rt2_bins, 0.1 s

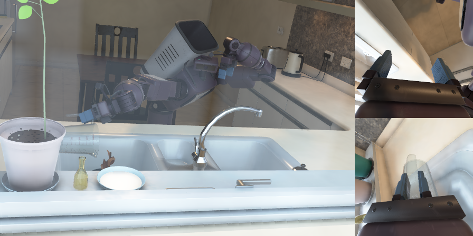R 273 -1014 337, -69 -56 -47, -38 82 -42, 22. L 452 -82 411, 0 0 -100, 0 100 0, 94. Camera 1223 -2114 919, -42 84 -35, 86 49 14

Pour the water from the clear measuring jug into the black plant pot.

0 121 132 128 131 115 121 254 128 128 128 128 128 128 0
